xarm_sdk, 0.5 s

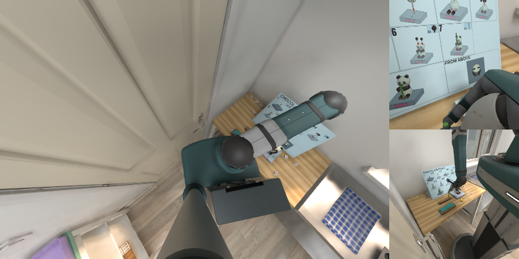R 210 -395 104, 50 -9 -86, -37 -92 -12, 0, tips 15 34 125, 17 52 126, 6 44 72. Base. Camera -5 163 1027, 36 -6 -93, -17 -98 0
arm.set_servo_cartesian([209.8, -395.0, 104.2, -172.2, -29.7, -25.6])
arm.set_gripper_position(0)
arm.move_thumb(14.7, 33.5, 124.9)
arm.move_index(16.8, 51.7, 125.6)
arm.move_middle(6.3, 43.8, 71.9)
base.move(0.0, 0.0, 0.0)

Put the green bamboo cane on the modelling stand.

arm.set_servo_cartesian([209.1, -395.6, 130.7, -172.1, -29.8, -25.6])
arm.set_gripper_position(2)
arm.move_thumb(15.6, 41.0, 122.7)
arm.move_index(17.1, 49.7, 124.9)
arm.move_middle(6.3, 43.8, 68.6)
base.move(0.1, 0.0, 0.0)
